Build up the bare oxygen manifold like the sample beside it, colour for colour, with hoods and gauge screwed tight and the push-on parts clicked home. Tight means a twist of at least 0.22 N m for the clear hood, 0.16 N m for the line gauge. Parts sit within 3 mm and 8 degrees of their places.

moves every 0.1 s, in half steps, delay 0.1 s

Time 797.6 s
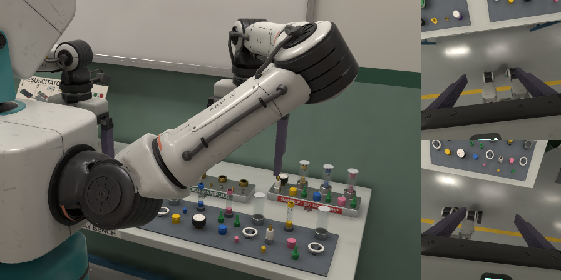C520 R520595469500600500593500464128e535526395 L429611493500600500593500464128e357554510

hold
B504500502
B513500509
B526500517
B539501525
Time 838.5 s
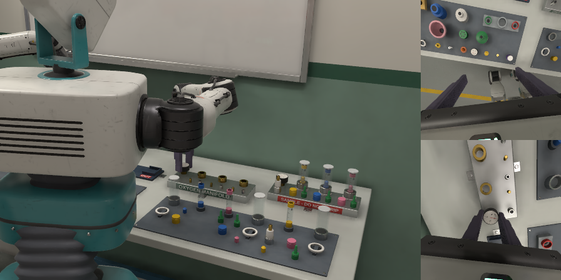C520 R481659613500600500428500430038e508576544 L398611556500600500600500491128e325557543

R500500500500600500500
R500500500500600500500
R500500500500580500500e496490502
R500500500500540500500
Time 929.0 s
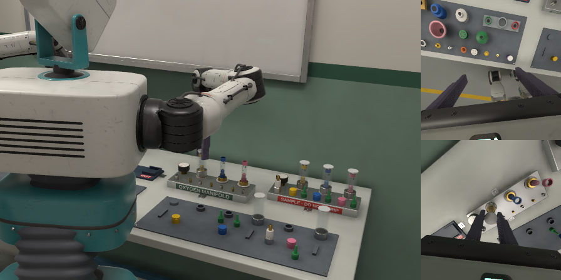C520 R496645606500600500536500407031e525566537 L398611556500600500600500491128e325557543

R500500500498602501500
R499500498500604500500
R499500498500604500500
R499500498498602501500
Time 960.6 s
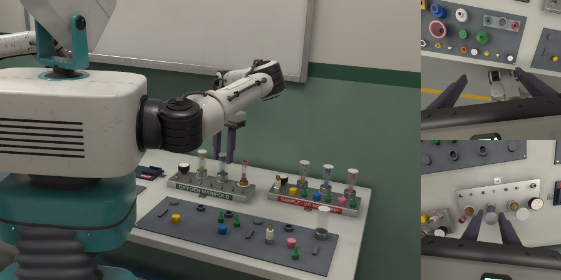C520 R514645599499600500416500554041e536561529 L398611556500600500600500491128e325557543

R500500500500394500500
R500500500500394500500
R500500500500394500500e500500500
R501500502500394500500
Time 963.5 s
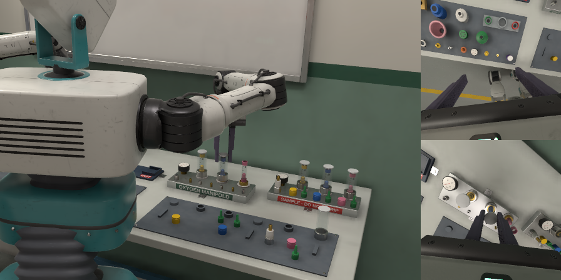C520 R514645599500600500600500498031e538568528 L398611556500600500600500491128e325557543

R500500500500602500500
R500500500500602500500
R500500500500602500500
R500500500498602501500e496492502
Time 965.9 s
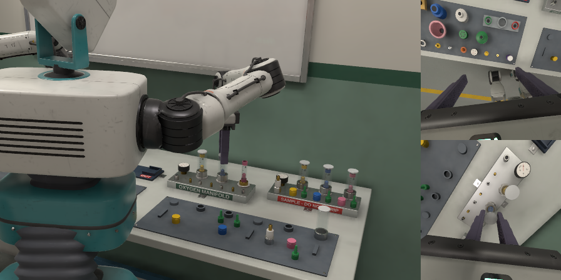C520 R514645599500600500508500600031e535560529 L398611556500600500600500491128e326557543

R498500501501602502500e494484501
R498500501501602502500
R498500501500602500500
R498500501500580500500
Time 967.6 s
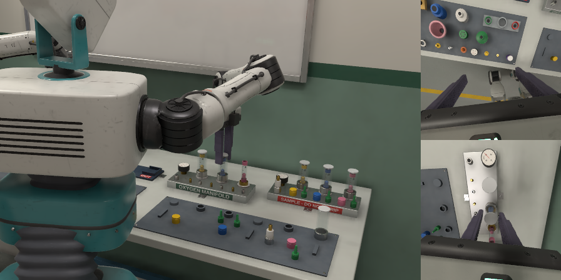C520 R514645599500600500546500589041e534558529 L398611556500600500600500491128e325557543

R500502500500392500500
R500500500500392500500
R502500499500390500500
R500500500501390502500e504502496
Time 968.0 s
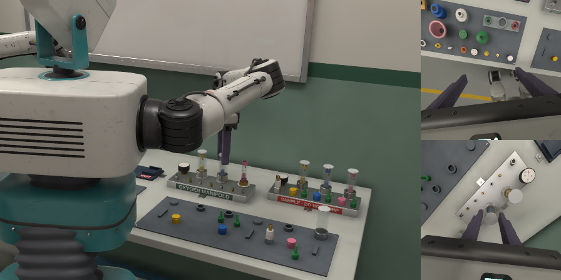C520 R514645599500600499455500589041e536561529 L398611556500600500600500491128e325557543

R500500500501390502500
R501500502502390499500
R500500500502392499500
R500500500500392500500
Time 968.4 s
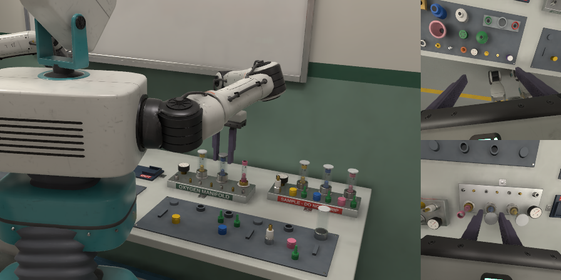C520 R514645599500600500407500536041e536562529 L398611556500600500600500491128e325557543

R500500500500390500500
R498500501500390500500
R500500500500390500500e500502500
R500500500500392500500
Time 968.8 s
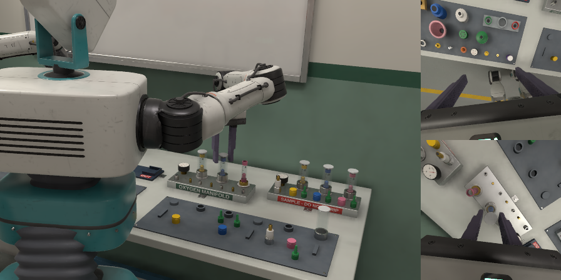C520 R514645599500600500411500455041e537564529 L398611556500600500600500491128e325557543

R500500500500392500500
R500502500500390500500
R502500499500390500500
R500498500500390500500
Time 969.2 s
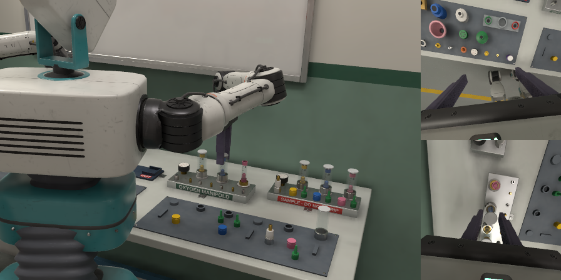C520 R514645599500600500483500401041e537566529 L398611556500600500600500491128e325557543

R500500500500390500500e500502500
R500502500500392500500
R500500500500392500500
R500500500500390500500
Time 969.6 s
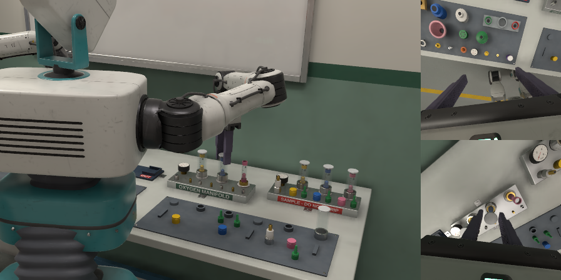C520 R514645599500600500562500421041e537567528 L398611556500600500600500491128e325557543

R500500500500390500500e500502500
R500500500500390500500
R500500500500398500500
R500500500500438500500
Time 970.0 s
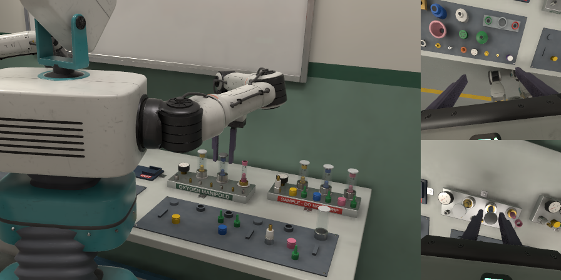C520 R514645599500600500599500483041e537567528 L398611556500600500600500491128e325557543

R500500500500478500500
hold
R500500500500502500486
hold
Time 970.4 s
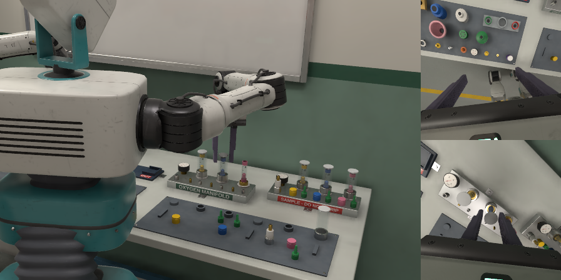C520 R514645599500600500599500511041e538568528 L398611556500600500600500491128e325557543

hold
hold
hold
hold
R500500500500506500494
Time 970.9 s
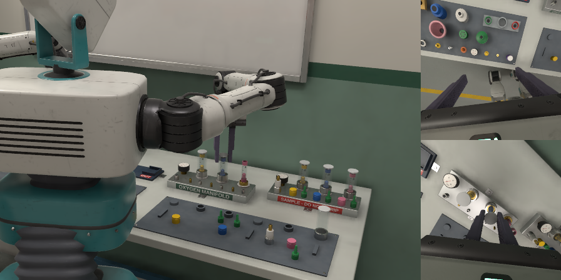C520 R514645599500600500599500511031e538568528 L398611556500600500600500491128e325557543

R500500500500546500500
R500500500500588500500e498490501
R500500500500606500500
R500500500500608500500
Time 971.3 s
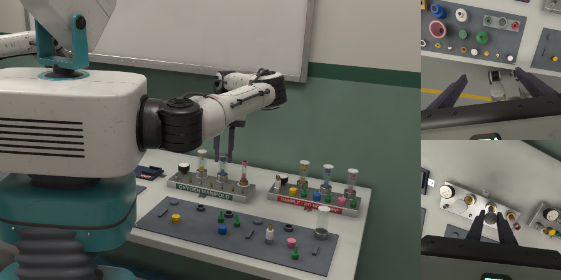C520 R514645599500600500597500477031e537567528 L398611556500600500600500491128e325557543

R500500500500608500500
R500500500500610500500
R500500500500610500500
R500500500500610500500
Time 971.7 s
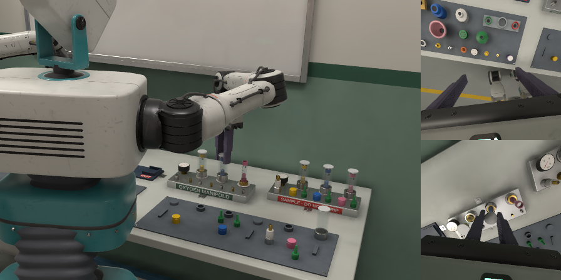C520 R514645599500600500548500412031e537566528 L398611556500600500600500491128e325557543

R500500500500610500500e496490504
R500500500500610500500
R500500500498610501500
R500500500498608501500
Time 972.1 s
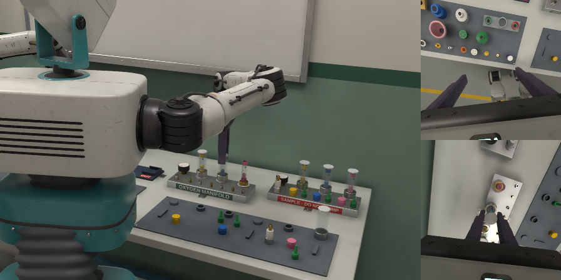C520 R514645599500600500467500406031e537565529 L398611556500600500600500491128e326557543

R500500500498608501500
R500500500498610501500e497492499
R499500498500610500500
R499500498501610502500
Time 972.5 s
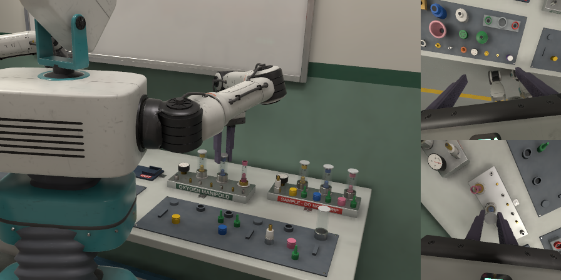C520 R514645599500600500405500470031e536563529 L398611556500600500600500491128e325557543

R499500498501610502500
R499500498501610502500e498490501
R499500498501610502500
R499500498501608502500
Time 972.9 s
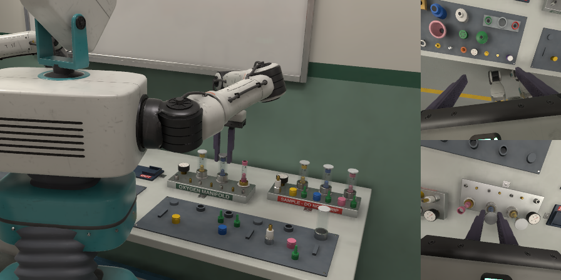C520 R514645599500600500409500542031e536562529 L398611556500600500600500491128e325557543

R497500499501608502500
R497500499501610502500
R497500499501610502500e497486499
R497500499501608502500
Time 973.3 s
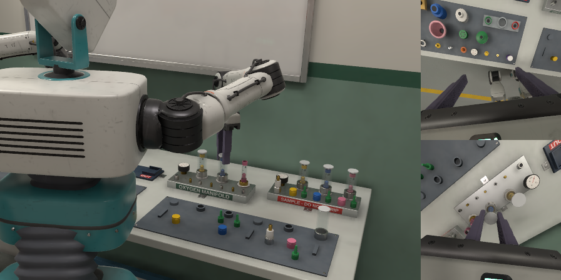C520 R514646599500600500470500595031e535561529 L398611556500600500600500491128e325557543

R498500501501608502500
R498500501500610500500
R498500501500610500500
R498500501500602500500
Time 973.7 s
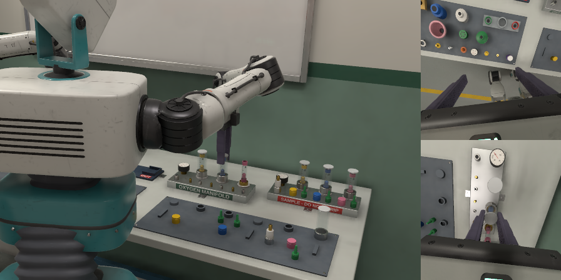C520 R514646599500600500550500586031e534558530 L398611556500600500600500491128e325557543

R500500500500562500500
R500500500500522500500
hold
hold
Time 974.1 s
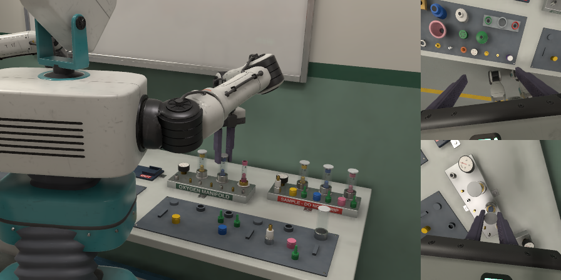C520 R514646599500600500585500552031e534557530 L398611556500600500600500491128e325557543

R498500501500500500510
hold
hold
hold
R502500499500492500500
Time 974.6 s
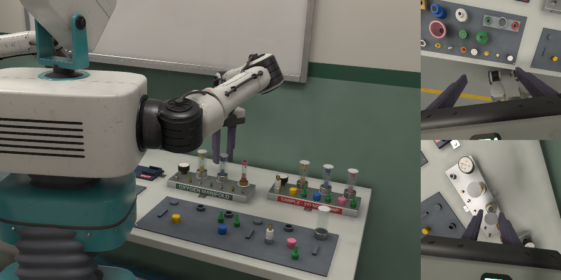C520 R513646599500600500585500552041e534557530 L398611556500600500600500491128e325557543

R502500499500454500500
R502500499500412500500
R500500500500394500500
R500502500500390500500
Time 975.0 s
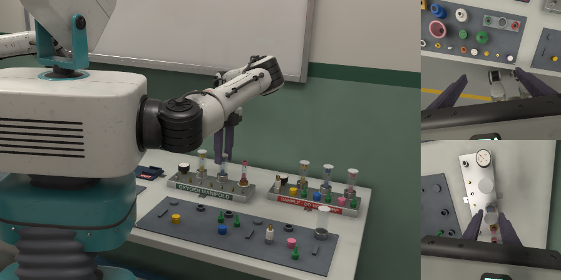C520 R514645599500600500554500584041e534559530 L398611556500600500600500491128e325557543

R500502500502390499500e504504498
R500500500502392499500
R500498500500392500500
R500500500500390500500
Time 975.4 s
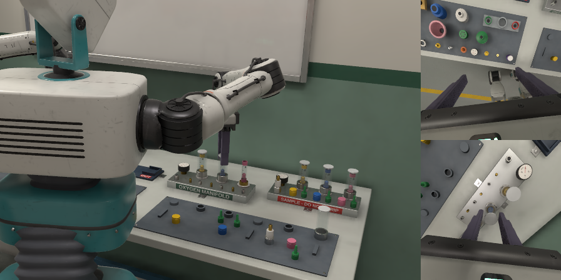C520 R514646599500600500474500597041e535560529 L398611556500600500600500491128e325557543

R500502500500390500500
R500500500500390500500
R500498500500390500500e502502499
R502500499500392500500
